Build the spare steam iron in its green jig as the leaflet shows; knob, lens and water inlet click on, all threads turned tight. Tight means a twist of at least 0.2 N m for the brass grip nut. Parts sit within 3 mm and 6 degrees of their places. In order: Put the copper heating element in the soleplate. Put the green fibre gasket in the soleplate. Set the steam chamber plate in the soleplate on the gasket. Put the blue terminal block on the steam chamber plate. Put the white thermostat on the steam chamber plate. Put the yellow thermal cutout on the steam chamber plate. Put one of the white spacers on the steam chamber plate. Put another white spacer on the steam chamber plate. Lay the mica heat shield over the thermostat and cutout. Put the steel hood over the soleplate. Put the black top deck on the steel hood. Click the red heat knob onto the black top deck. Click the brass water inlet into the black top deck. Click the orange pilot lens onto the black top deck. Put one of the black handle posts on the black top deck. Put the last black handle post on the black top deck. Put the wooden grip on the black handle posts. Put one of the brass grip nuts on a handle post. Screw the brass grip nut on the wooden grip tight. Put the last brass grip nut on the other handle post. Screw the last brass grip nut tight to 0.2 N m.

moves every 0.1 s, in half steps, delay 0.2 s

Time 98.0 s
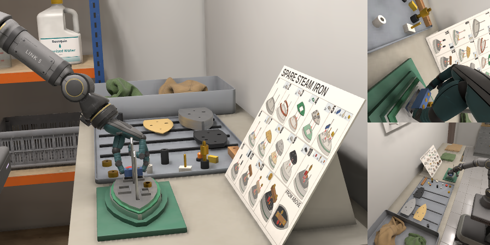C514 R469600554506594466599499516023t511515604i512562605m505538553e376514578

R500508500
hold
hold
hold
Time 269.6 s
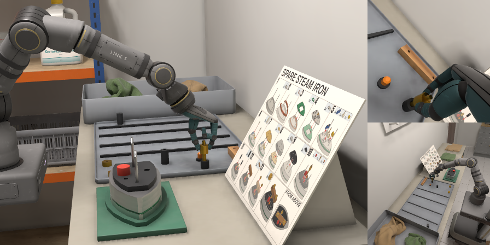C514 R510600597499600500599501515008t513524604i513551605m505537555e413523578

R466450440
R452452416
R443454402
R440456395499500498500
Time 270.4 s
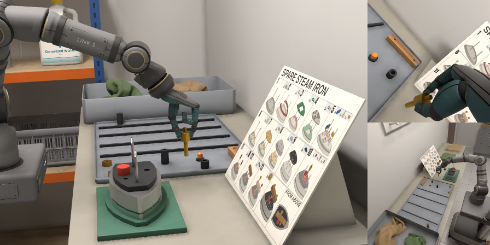C514 R496585573501600499599500515008t513524604i513551605m505538553e395517569

R436474390
R436478390498500501500e444512465
R442484401
R450488414
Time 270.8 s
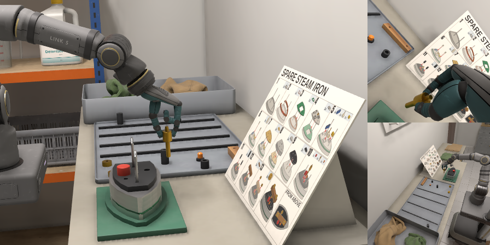C514 R486581556500600498599500515008t513524604i513551605m505538553e386518565

R462494433
R472496451
R483500472
hold
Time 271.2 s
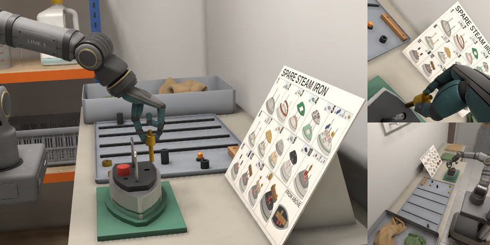C514 R480579544500600498599500515008t513524604i513551605m505538553e381519561

R499500496
hold
hold
hold
hold
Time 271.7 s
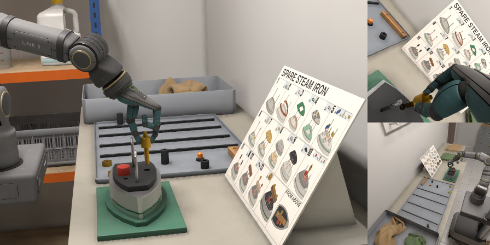C514 R478579542500600498599500515008t513524604i513551605m505538553e379520560

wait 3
R501502502
R501506502498502501500
R501510502
R501514502
R501514502
R501514502
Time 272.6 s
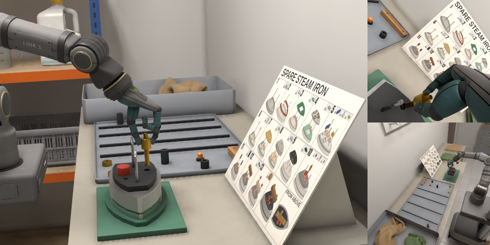C514 R478580542499600497599501514008t513524604i513551605m505538553e380520560

R501514502
R500514500
R500514500
R500514500
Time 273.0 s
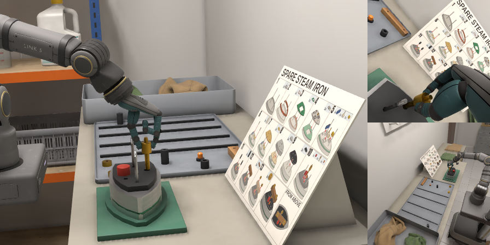C514 R478583542499600497599501514008t513524604i513551605m505538553e380520560

R501514502
R501514502
R501514502
hold
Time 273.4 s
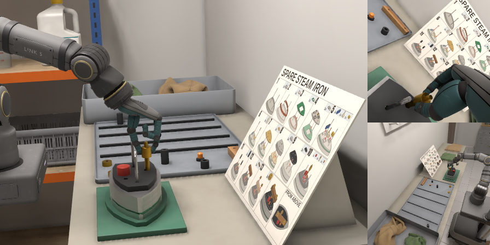C514 R478585542499600497599501514008t513524604i513551605m505538553e380521559

R500506500
hold
hold
hold
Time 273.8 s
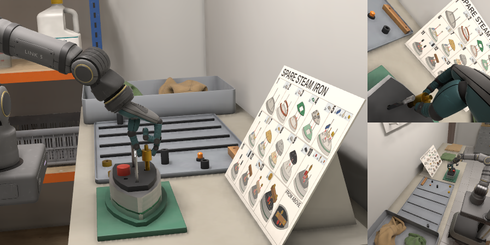C514 R478587542499600497599501514008t513524604i513551605m505538553e380521559

R501500502
R501504502
R501508502500498503500
R501512502
R502514499
R502516499500500500500
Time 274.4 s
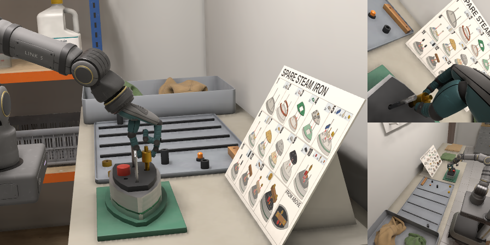C514 R478588542499600497599502515008t513524604i513551605m505538553e381521559

R500516500
R501514502
R501514502
R500510500
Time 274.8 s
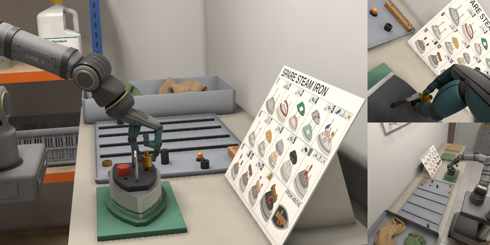C514 R478590542498600497599502515008t513524604i513551605m505538553e381522558

R500508500
hold
hold
Rt502521492i503480492
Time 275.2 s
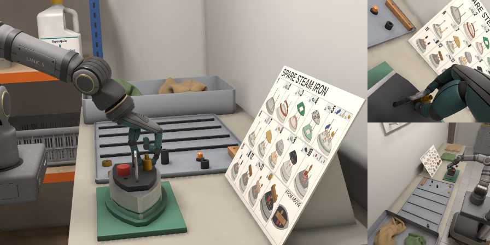C514 R478592542499600497599502515008t513524604i513551605m505538553e381522558

Rt504534483i506468482m500500501
Rt506542475i509461473
Rt506541474i509461472
R501504502t506541474i509460471m500500499
R501508502
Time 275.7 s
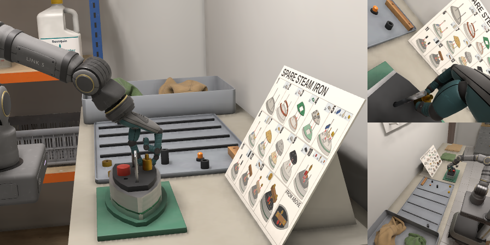C514 R478592542499600497599502515006t514526604i513552605m505538554e381522558

R500512500t506540475i510459471
R502514499
R502518499
R502522499
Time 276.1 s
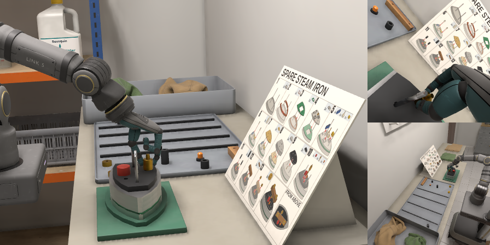C514 R478592542499600497599502515006t514527603i513553605m505538553e381522558

R500524500
R503526500
R503528500
R502530499
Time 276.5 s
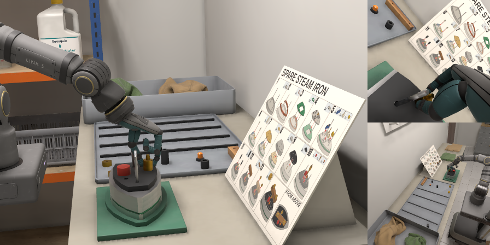C514 R478593542499600497599501515005t514527603i513553605m505538552e381523558

hold
hold
hold
Rt496517489i507472478
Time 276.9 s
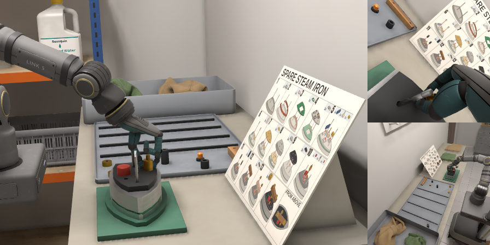C514 R478594543499600497599501515002t517529603i513550604m505538552e382523557

Rt495510495i506475482
R487506490t494506497
Ri506475481
R494504492t493507496i506474479
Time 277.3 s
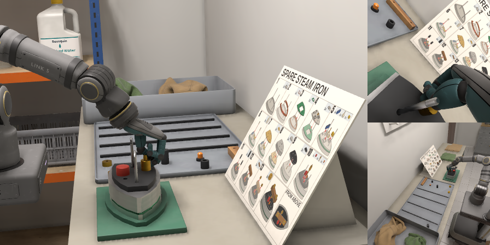C514 R480596544499600497599501515000t524555591i516536599m505538552e383524557

R499496496
hold
Rt492504499i505478483m500501499
R496496495t492498503i503483488m500501498
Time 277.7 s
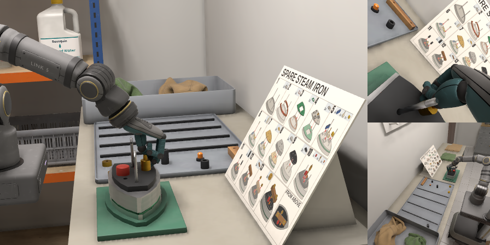C514 R480595544499600497599502515000t525555591i516536600m505538552e383523557

Rt489474514i496513504m500499510
R499500498t490477513i496514503
Rt490480511
Rt491488507i497510501
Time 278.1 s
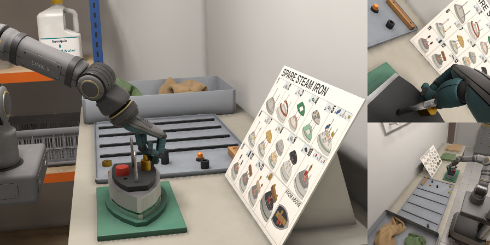C514 R480595544499600497599502515000t524548598i515541602m506537557e383523558

Rt493492503i498505500
Rt494497501i499497499m500500498
R499506496t495503498i500491497m500500497
R498498491t497519488i503476488
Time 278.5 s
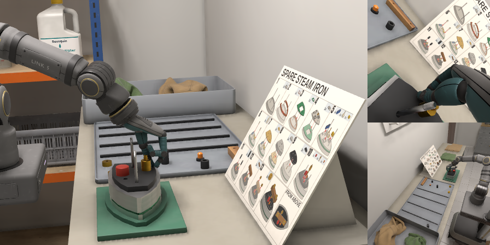C514 R480594544499600497599502515000t520541604i513551603m505537562e383523558

R497490487t500532475i506467476m500500497
R497482487t500528478i505470479
R495478491t496521485i502478485m500500497
R494476492t496518485i504477483
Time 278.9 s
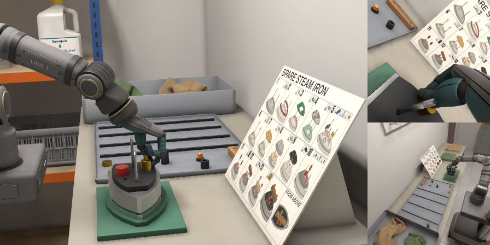C514 R479594543499600497599502515000t524551597i516539599m506537558e383523558

R493474491t496518485i504475481m500500497
R494474492i505475480
R493474491t495516487m500500498
R493474491t493511492i505476482m500500498
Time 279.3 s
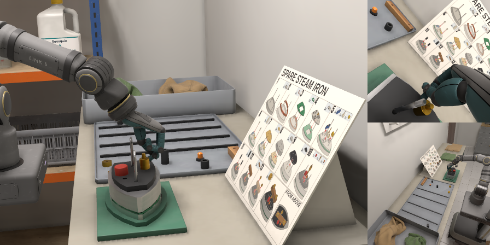C514 R479591543499600497599502515000t524555594i516538599m506537556e382522558

R493474491t494509493i504478482m500500498
R494480492t493504498i502482487m500500498
Rt493499502i501488491m500500498
Rt492494507i498496497m500500498
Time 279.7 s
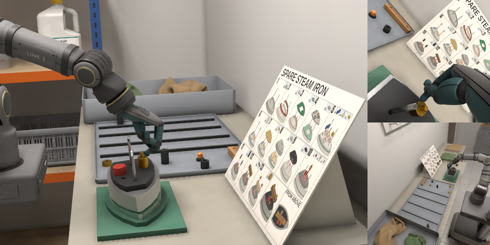C514 R478587542499600497599502515000t525559592i516536599m505538553e381521559

Rt489475514i493516505m500499502
Rt487478513i492513504m500499511
Rt486482509i490514503
hold
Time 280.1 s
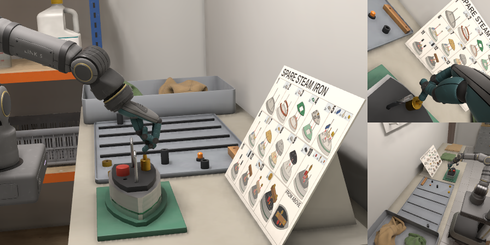C514 R478586541499600497599502515000t531553597i519538599m506537552e381521559

R501498502t496487502i495504499m500500502
R501496504t497482501i496507499
R501496504t495477499i495509499
Rt495482497
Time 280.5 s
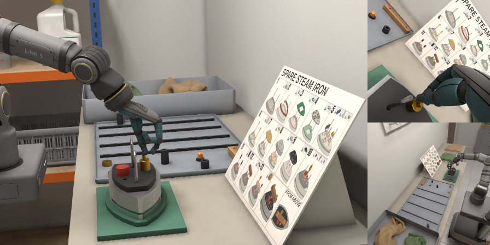C514 R478586542499600497599502515000t518536606i513552603m506537563e381521559

Rt498494499i496504499
Rt500501500i497501500
Rt500504501i498499501
Rt500503500i499499501
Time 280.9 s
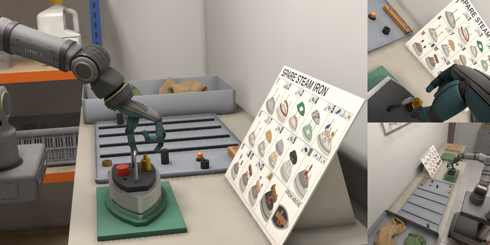C514 R478586542499600497599502515021t513515605i512562603m506536562e381521560

Ri499498501
hold
Ri500499501
Ri500499500
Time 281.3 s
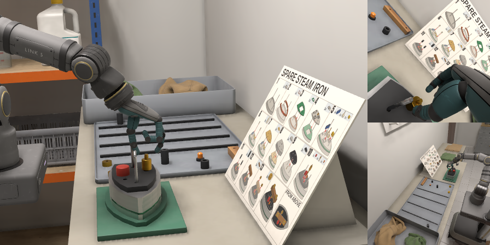C514 R478586542499600497599502515018t514518605i512561604m506536562e381521560

hold
Rt499500500
hold
hold
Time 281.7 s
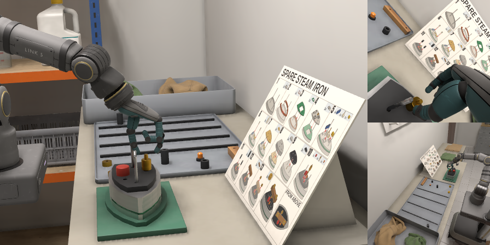C514 R478586542499600497599502515017t514519605i512560605m506536562e381521560

hold
hold
hold
hold
